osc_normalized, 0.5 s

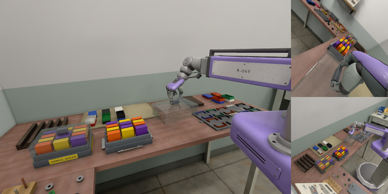R 432 347 153, 2 1 -100, -43 90 0, 20, tips 15 16 122, 15 69 123, 7 32 73, -8 28 67, -17 30 58. Base. Camera -303 494 441, 95 2 -33, 1 -100 -5

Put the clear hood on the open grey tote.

[-0.280, 0.558, 0.238, -0.016, 0.042, -0.078, 0.89, 0.000, 0.000, 0.000, 0.000, 0.000, 0.000, 0.000, 0.005, -0.009, 0.001, 0.004, -0.006, -0.004, 0.006, -0.009, 0.000, 0.000, 0.000]
